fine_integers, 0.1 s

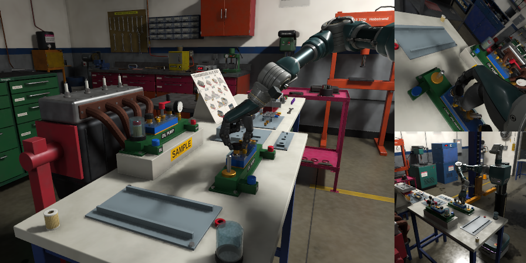R 504 -135 109, -1 0 -100, 92 39 -1, 22, tips 14 27 124, 24 63 126, 6 64 126, -9 40 61, -21 40 55. Base. Camera 268 651 392, 41 -87 -28, -91 -42 -1
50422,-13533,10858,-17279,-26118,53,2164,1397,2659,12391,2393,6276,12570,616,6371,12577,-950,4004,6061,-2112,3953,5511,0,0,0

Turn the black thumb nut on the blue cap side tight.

50416,-13562,10803,-22944,-21406,104,636,1647,4080,12074,2289,5456,12260,609,5270,12177,-952,4009,5834,-2101,4001,5382,-7,4,0
